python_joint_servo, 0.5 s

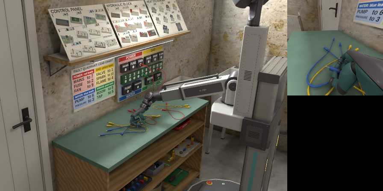R joints -9 70 125 49 -59 -42, 622 246 14, -33 37 -86, 77 64 -2, 0, tips 18 36 104, 19 58 104, 7 33 74, -8 28 67, -17 30 58. Torso joints 688. Base. Camera -435 1900 1027, 48 -79 -37, -85 -53 2
arm.servo_j([-0.157, 1.225, 0.125, 0.855, -1.022, -0.739])
arm.gripper.move(0.000)
arm.move_thumb(0.018, 0.036, 0.104)
arm.move_index(0.019, 0.058, 0.104)
arm.move_middle(0.007, 0.033, 0.074)
arm.move_ring(-0.008, 0.028, 0.067)
arm.move_little(-0.017, 0.030, 0.058)
torso.move(0.688)
base.move(0.000, 0.000, 0.000)

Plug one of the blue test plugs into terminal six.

arm.servo_j([-0.107, 1.306, 0.109, 1.054, -1.143, -0.605])
arm.move_thumb(0.018, 0.039, 0.102)
arm.move_index(0.020, 0.052, 0.101)
arm.move_middle(0.007, 0.033, 0.073)
arm.move_ring(-0.008, 0.029, 0.065)
arm.move_little(-0.017, 0.031, 0.059)
